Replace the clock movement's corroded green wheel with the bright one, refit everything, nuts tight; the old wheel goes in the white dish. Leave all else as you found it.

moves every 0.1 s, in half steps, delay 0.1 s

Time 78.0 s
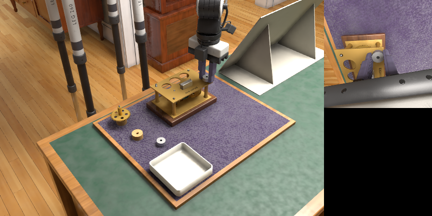C539 R530649469501600499579499439023e540587559

hold
hold
hold
R499482497500504500500
R497466490500510500500
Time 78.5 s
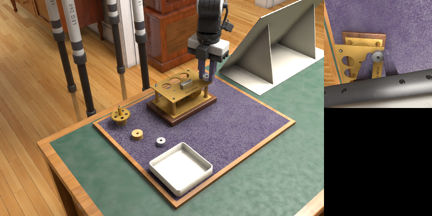C539 R530648469501600499582499443023e540586559

R492468471500530500500
R485486451502552501500
R479512432502574501500
R476532420500588500500
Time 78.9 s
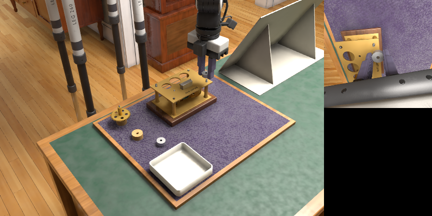C539 R529643463500600500569500427023e539584553

R474542413498596499500
R475542411498598499500
R475544411498598499500
R474546413498596499500
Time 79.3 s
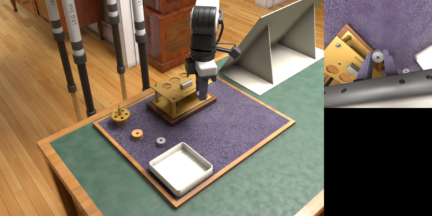C539 R524650446500600500510500400023e533590536

R477548420498586499500
R482552435498570499500
R489556461498544499500
R496556483498518499500
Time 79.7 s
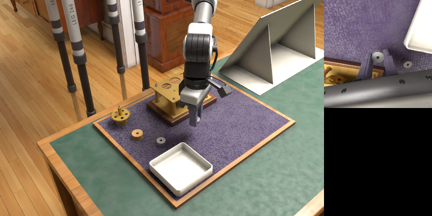C539 R519659431500600501456500410023e524596520

R500544496498504499500
R500532500
R502516501
hold
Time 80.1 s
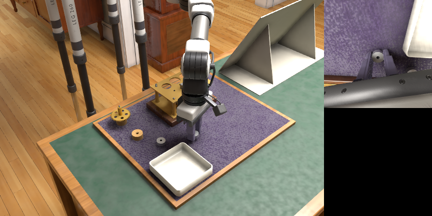C539 R518669428500600500444500417023e522601518

hold
hold
R498500499500500500513
hold
hold
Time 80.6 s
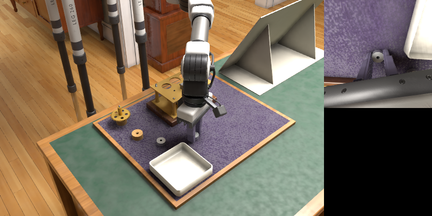C539 R518670428500600500444500417023e522602518

hold
hold
hold
R502488501500502500500
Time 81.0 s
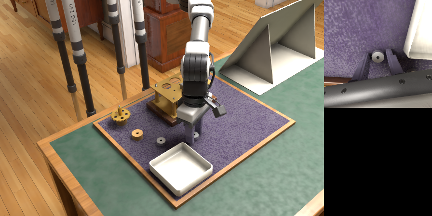C539 R518670428500600500444500417036e522602518

R501468503500504500500
R499444513500520500500
R497426531500544500500
R496424548500570500500
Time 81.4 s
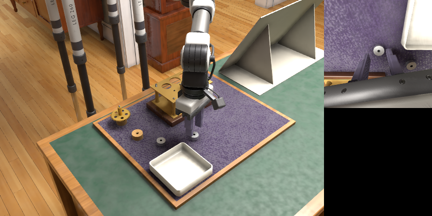C539 R518662429501600500436500423036e523599519

R494430560500590500500
R492444565502602501500
R493454568502604501500
R493462568502604501500e530488561
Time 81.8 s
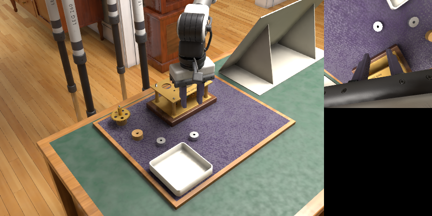C539 R517650440501600499405500468036e530591530

R493464568502604501500e527494558
R493468566502604501500
R492472564502600501500
R494484554502584501500
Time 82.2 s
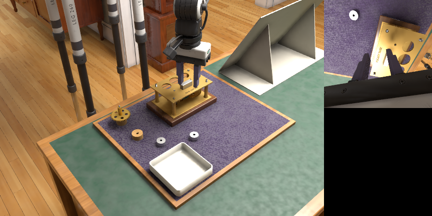C539 R515642454501600499409501541036e536588542

R496498537502558501500
R498506521501532503500
R499504508499514502500
R499502502500504500500
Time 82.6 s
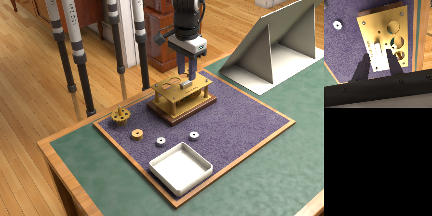C539 R515641462500600499437501577036e538588549

hold
hold
hold
R500518500
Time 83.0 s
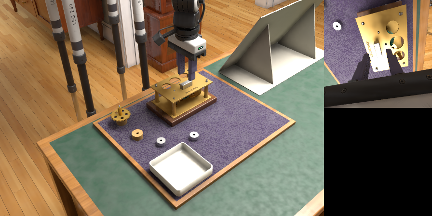C539 R514641462500600499437501578036e538589550

R500536500
R500544500
R502540501
R500524500
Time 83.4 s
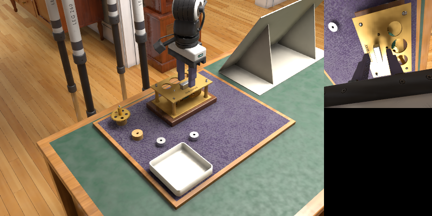C539 R514647462500600499437501578036e539591550

hold
hold
hold
R500500500500500500464
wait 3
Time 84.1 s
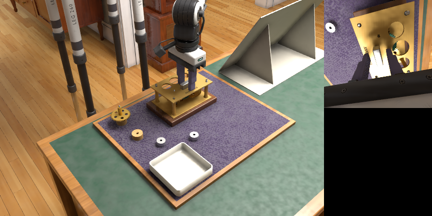C539 R514650462500600499437501578036e539593550

hold
hold
hold
hold
R500488500
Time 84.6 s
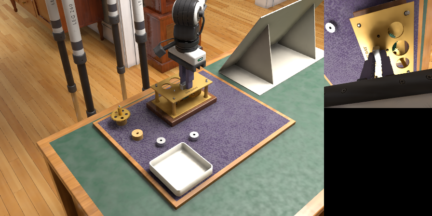C539 R514650462500600499437501578014e539593550

R502468501
R508440497
R517418489
R532424478
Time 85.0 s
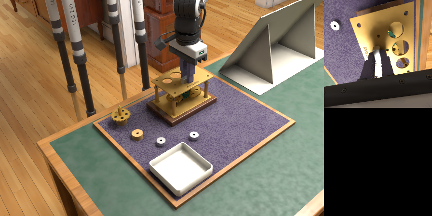C539 R516642462500600499437501578014e538590550

R552452465
R569488454
R578514449
R580532450
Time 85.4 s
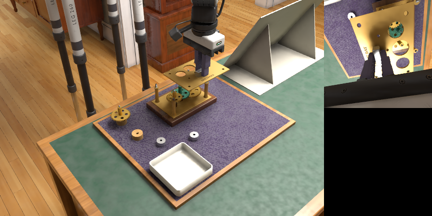C539 R527635454500600500437500578014e536585545

R580542450
R572550453
R563560460
R545572473
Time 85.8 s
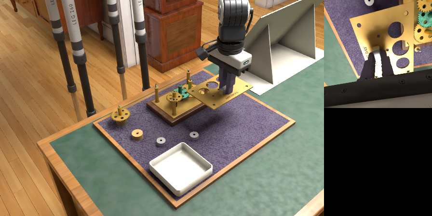C539 R543644444500600500437500578014e533590535

R525580484
R509580493
R503574499
R500560500
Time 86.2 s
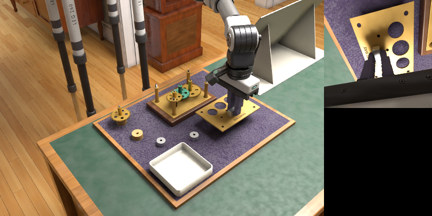C539 R548661441500600500437501578014e531598530

R500540500
R498520499
hold
R499498502
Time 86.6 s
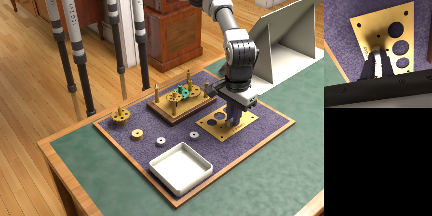C539 R548669441500600500437501578014e530603530

hold
hold
R500500500500500500516
hold
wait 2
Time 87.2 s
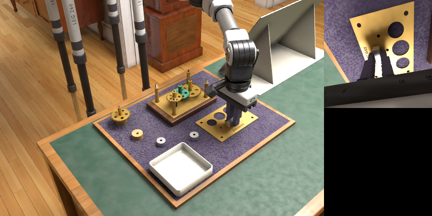C539 R548669441500600500437500578014e530603530

hold
hold
R500490500
R500470500
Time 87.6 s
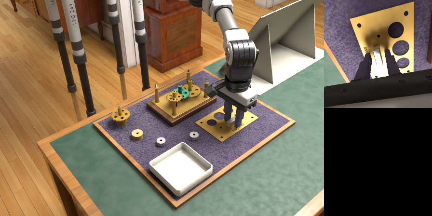C539 R548669441500600499437501578030e530603530

R495446502
R486424508
R469420514
R449428521e514468531
